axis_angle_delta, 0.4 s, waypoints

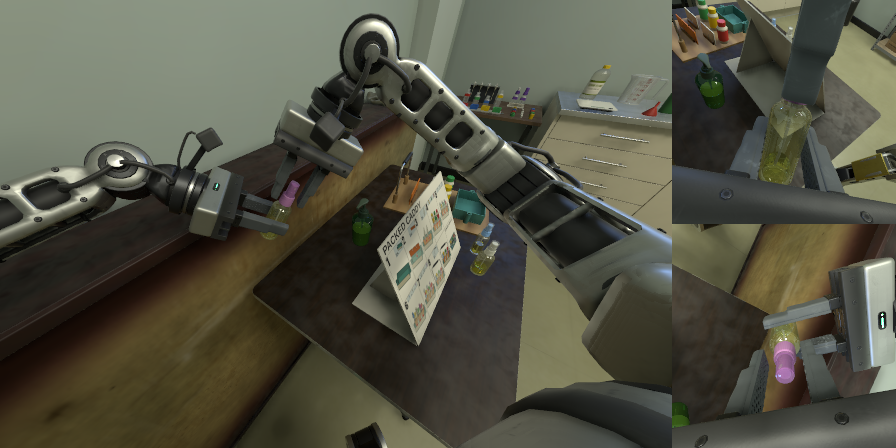R 426 -56 326, 10 51 -85, 15 84 52, 32. L 430 -32 276, -12 -84 -53, -99 15 -3, 32. Base. Head -19 41. Camera 120 -27 526, 71 -25 -66, -33 -95 0

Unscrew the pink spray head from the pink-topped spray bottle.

right position: 0.0 0.0 0.0; rotation: -0.19 -0.49 0.85 0.2; gripper: 0.0
left position: 0.0 0.0 0.0; gripper: 0.0
base: 0.0 0.0 0.0
